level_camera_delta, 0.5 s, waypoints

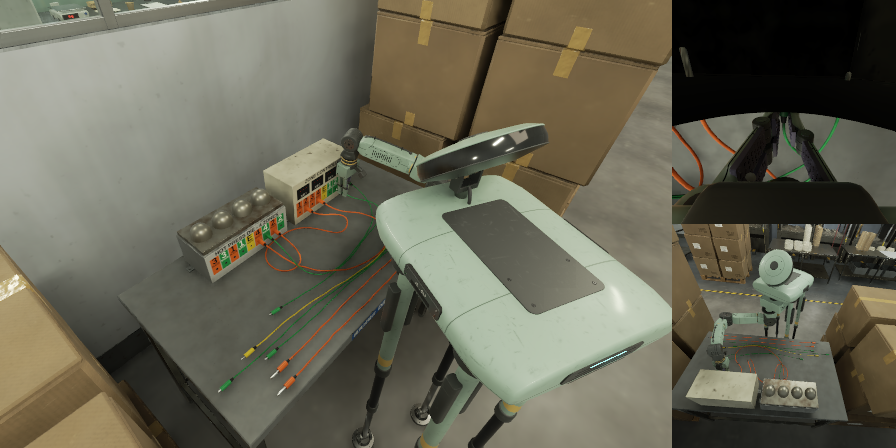R 59 889 1209, -8 100 6, 63 0 78, 11. Base. Camera 952, 2 67 75, 100 -3 0

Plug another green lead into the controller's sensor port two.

R486500512506501507489 B500500500
